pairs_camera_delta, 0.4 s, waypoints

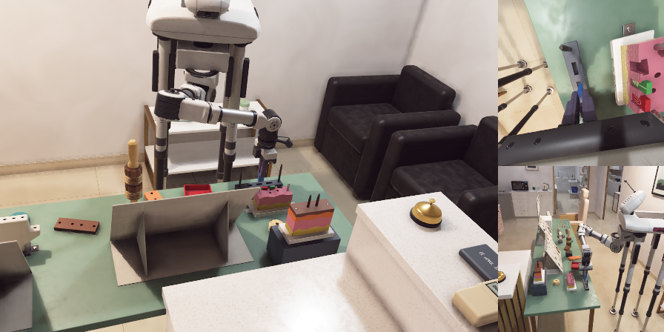R 49 24 1773, -12 83 54, 35 55 -76, 7. Base. Camera 1061, 12 -83 -55

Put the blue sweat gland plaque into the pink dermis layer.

position x=+58 y=-6 z=-88 rotation rx=+0.3 ry=+0.0 rz=+0.1 grip=-7 | base forward=+0 left=+0 turn_left=+0.0
